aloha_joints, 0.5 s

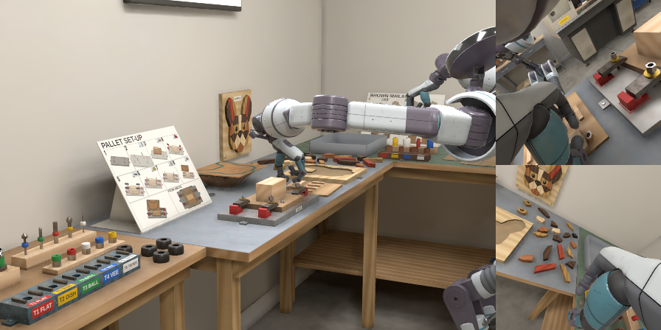R joints -29 98 92 135 82 -84 53, 569 -332 224, -1 0 -100, 100 -1 -1, 14, tips 22 34 153, 23 82 155, 8 55 93. L joints 138 52 -111 81 122 -112 -142, 694 407 35, -4 0 -100, 99 15 -4, 5, tips 24 -40 133, 26 -77 135, 9 -54 93. Torso joints 282. Base. Camera -806 2355 555, 65 -74 -18, -75 -66 -1
[2.414, 0.907, -1.941, 1.417, 2.133, -1.951, -2.476, 0.04, 0.024, -0.040, 0.133, 0.026, -0.077, 0.135, 0.009, -0.054, 0.093, -0.514, 1.705, 1.609, 2.351, 1.427, -1.471, 0.926, 0.11, 0.022, 0.034, 0.153, 0.023, 0.082, 0.155, 0.008, 0.055, 0.093, 0.282, 0.000, 0.000, 0.000]

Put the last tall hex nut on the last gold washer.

[2.397, 0.922, -1.939, 1.404, 2.110, -1.949, -2.504, 0.04, 0.024, -0.040, 0.133, 0.026, -0.077, 0.135, 0.009, -0.055, 0.092, -0.515, 1.704, 1.609, 2.350, 1.427, -1.470, 0.925, 0.12, 0.022, 0.034, 0.153, 0.023, 0.082, 0.154, 0.008, 0.055, 0.092, 0.282, 0.000, 0.000, 0.000]
